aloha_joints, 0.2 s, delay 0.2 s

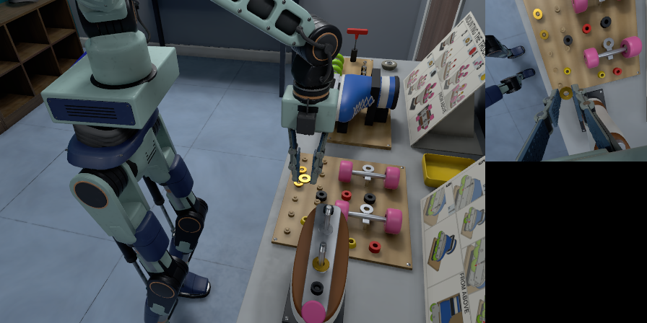R joints -116 -55 -118 113 -63 54 127, 459 -133 167, 1 0 -100, 100 -9 1, 24. Torso joints 439. Base. Camera 462 -741 684, -17 76 -63, 98 18 -4
[-2.025, -0.960, -2.068, 1.980, -1.097, 0.936, 2.209, 0.18, 0.439, 0.000, 0.000, 0.000]

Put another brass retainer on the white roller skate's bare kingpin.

[-1.909, -0.928, -1.974, 1.788, -0.958, 1.115, 1.937, 0.00, 0.439, 0.000, 0.000, 0.000]
